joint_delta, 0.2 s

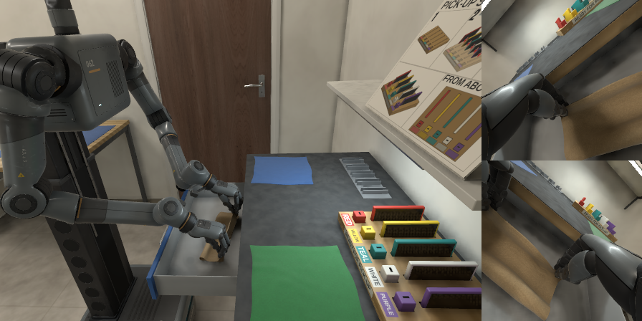R joints -17 15 -30 88 -41 -28 60, 452 -166 734, 21 1 -98, 98 -1 21, 0, tips 16 40 124, 24 50 125, 6 51 125, -13 47 121. L joints 13 23 -68 78 -36 -52 95, 484 33 735, 21 0 -98, -98 0 -21, 0, tips 15 -42 125, 24 -54 126, 6 -53 125, -13 -48 121. Torso joints 759. Base. Camera 577 -812 1379, -6 89 -45, 100 4 -5

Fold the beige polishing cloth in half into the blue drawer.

R492506497518506492495500t505536482i498479490m500488494r500500500 L496506502518504491491500t507462481i498523489m500512494r499499500 B500500500
